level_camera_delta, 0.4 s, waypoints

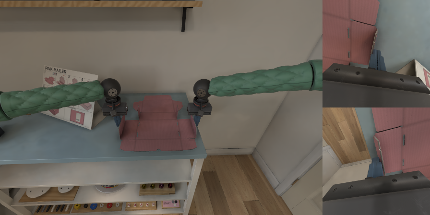R 187 512 571, -1 100 2, -100 -1 -3, 0. L -223 504 558, 0 100 0, -100 0 -3, 0. Base. Head -2 35. Camera 564, 0 58 81, 100 0 0

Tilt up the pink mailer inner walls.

R540500500499500500500 L464501500500500500505 B500500500
